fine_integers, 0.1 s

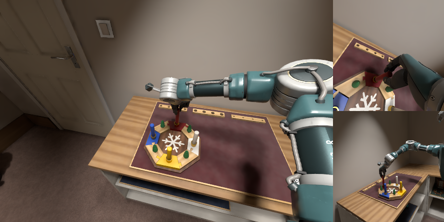R 603 -26 158, 1 -3 -100, 91 -42 2, 12, tips 15 34 124, 23 59 125, 6 61 125, -11 43 56, -22 41 51. Base. Camera 136 2 608, 72 4 -70, 5 -100 0
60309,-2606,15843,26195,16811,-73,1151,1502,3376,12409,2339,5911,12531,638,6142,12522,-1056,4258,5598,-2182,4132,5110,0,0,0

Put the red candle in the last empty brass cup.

60397,-2503,15593,26193,16812,-75,0,1554,5014,11823,2187,5093,12257,600,5190,12136,-1080,4285,5559,-2135,4132,5119,2,10,1
